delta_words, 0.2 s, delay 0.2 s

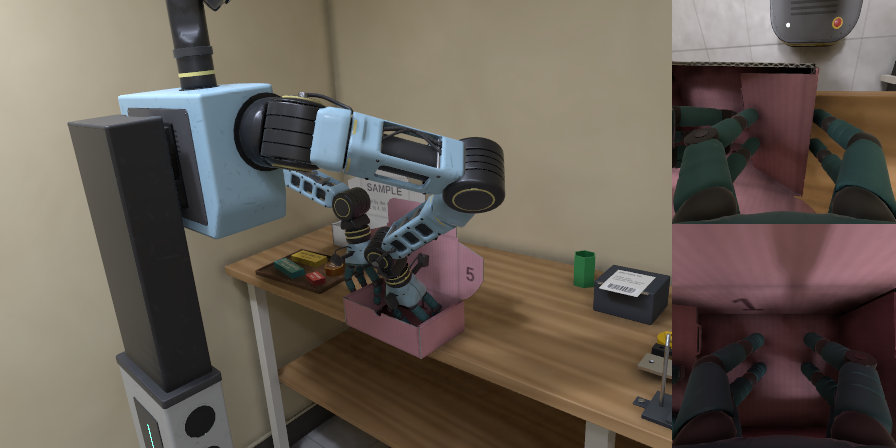R 130 585 1062, 32 91 28, 67 0 -75, 40, tips 19 -28 131, 19 28 131, -19 27 131, -19 -28 131. L 30 549 1138, 13 98 -12, -65 18 74, 54, tips 19 35 131, 19 -35 131, -19 -36 131, -19 36 131. Base. Camera 1410, -3 31 95, 100 10 0

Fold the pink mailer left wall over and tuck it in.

R down 11 tipaway 0 open 1t500500500i500500500m500500501r500480501 L right 1 down 6 tipaway 3 tipleft 2 close 1t500500501i500500500m500500500r500499501 B500500500
